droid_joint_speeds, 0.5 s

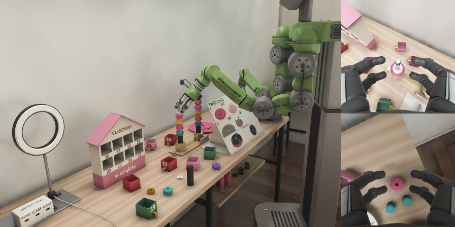R joints 64 -11 56 67 147 113 -138, 314 -633 64, 21 -26 -94, -79 -61 0, 49, tips 18 -32 132, 18 32 131, -18 32 131, -18 -32 131. L joints -11 -4 66 68 139 107 -116, 655 118 245, 67 -1 -75, -1 -100 0, 51, tips 18 34 133, 18 -33 133, -18 -33 132, -18 33 133. Torso joints 654. Base. Camera 454 1598 674, 16 -94 -29, -99 -15 -4

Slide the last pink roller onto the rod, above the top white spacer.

[0.00, 0.01, -0.01, 0.00, 0.01, -0.01, 0.01, 0.61, 0.000, 0.000, 0.000, 0.000, 0.000, 0.000, 0.000, 0.000, 0.000, 0.000, 0.000, 0.000, 0.23, -0.39, 0.43, 0.10, -0.36, 0.70, -0.20, 0.59, 0.000, 0.000, 0.000, 0.000, 0.000, 0.000, 0.000, 0.000, 0.000, 0.000, 0.000, 0.000, 0.000, 0.000, 0.000, 0.000]
